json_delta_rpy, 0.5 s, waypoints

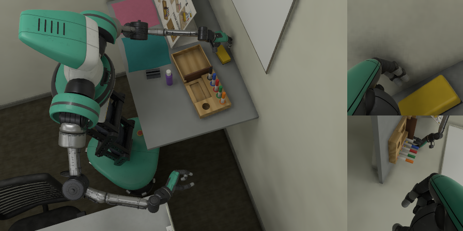R 492 -356 174, 88 22 -42, -24 97 1, 17, tips 15 24 124, 15 69 126, 6 44 74, -10 40 66, -21 39 59. L 595 439 65, 8 5 -100, -86 -51 -9, 65, tips 15 -7 124, 24 -87 125, 6 -87 125, -10 -40 66, -22 -39 59. Base. Camera 523 -734 1761, -8 39 -92, 99 11 -4

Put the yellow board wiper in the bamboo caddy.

{"right": {"position": {"x": 0.7, "y": 0.3, "z": -0.2}, "thumb": {"thumb_x": 0.0, "thumb_y": 0.5, "thumb_z": 0.0}, "index": {"index_x": -0.1, "index_y": 0.1, "index_z": 0.0}, "middle": {"middle_x": -0.1, "middle_y": -0.6, "middle_z": -0.2}, "ring": {"ring_x": 0.0, "ring_y": -0.2, "ring_z": -0.4}, "little": {"little_x": -0.4, "little_y": -0.6, "little_z": -0.7}}, "left": {"position": {"x": -1.6, "y": -3.9, "z": -27.4}, "rotation": {"roll": 1.1, "pitch": -2.1, "yaw": 0.8}, "grip": 0.69, "thumb": {"thumb_x": 0.0, "thumb_y": 0.2, "thumb_z": 0.0}, "index": {"index_x": 0.7, "index_y": -0.5, "index_z": 0.0}, "middle": {"middle_x": 0.0, "middle_y": -0.9, "middle_z": 0.0}, "ring": {"ring_x": 0.2, "ring_y": -0.1, "ring_z": -0.2}, "little": {"little_x": 0.2, "little_y": 0.0, "little_z": -0.2}}, "base": {"forward": 0.1, "left": 0.0, "turn_left": 0.0}}
